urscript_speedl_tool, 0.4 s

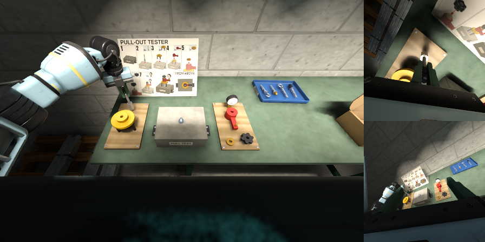R 353 40 -21, -18 22 96, 93 35 10, 110. L -269 416 473, -1 100 1, 91 0 41, 11. Base. Head 0 53. Camera 541, 0 80 60, 100 0 0

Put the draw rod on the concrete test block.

speedl(in_tool([0.000, 0.000, 0.000, 0.00, 0.00, 0.00]), a=5) # right
rq_move(0) # right
speedl(in_tool([-0.029, 0.025, -0.143, -0.01, -0.01, -0.13]), a=5) # left
rq_move(255) # left
set_base([0.000, 0.000, 0.000])
set_head([0.00, 0.00])
